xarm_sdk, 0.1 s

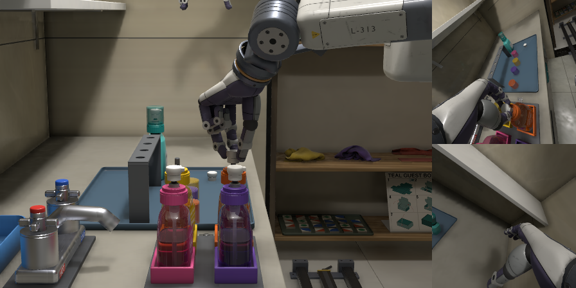R 567 -259 394, 0 0 -100, 100 0 0, 96, tips 15 -12 123, 21 106 124, 4 106 125, -13 107 122, -28 104 102. L 388 460 164, 2 -2 -100, -70 71 -3, 12, tips 16 -32 124, 24 -58 125, 5 -60 125, -10 -43 56, -22 -42 51. Base. Camera 244 1483 377, 16 -97 -19, -99 -17 0
right.set_servo_cartesian([567.0, -259.4, 393.6, 179.9, -0.1, 90.0])
right.set_gripper_position(850)
right.move_thumb(15.0, -12.0, 123.1)
right.move_index(21.1, 105.6, 124.2)
right.move_middle(4.0, 106.3, 125.3)
right.move_ring(-12.5, 106.7, 121.6)
right.move_little(-28.1, 104.4, 102.2)
left.set_servo_cartesian([388.4, 460.0, 164.1, -178.2, 0.2, -135.3])
left.set_gripper_position(104)
left.move_thumb(15.9, -32.0, 124.0)
left.move_index(23.8, -57.6, 125.2)
left.move_middle(5.0, -59.9, 124.6)
left.move_ring(-9.7, -43.1, 55.6)
left.move_little(-22.0, -42.0, 50.7)
base.move(0.0, 0.0, 0.0)

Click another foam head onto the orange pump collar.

right.set_servo_cartesian([568.4, -258.2, 393.5, 180.0, 0.0, 90.0])
right.move_thumb(14.9, -12.0, 123.1)
left.set_servo_cartesian([388.1, 461.0, 163.1, -178.5, -0.1, -135.2])
left.set_gripper_position(0)
left.move_thumb(19.2, -59.4, 112.9)
left.move_index(21.5, -43.5, 119.5)
left.move_middle(5.2, -47.5, 119.2)
left.move_ring(-9.8, -43.3, 55.6)
left.move_little(-21.7, -42.1, 50.6)
base.move(0.0, -0.1, 0.0)
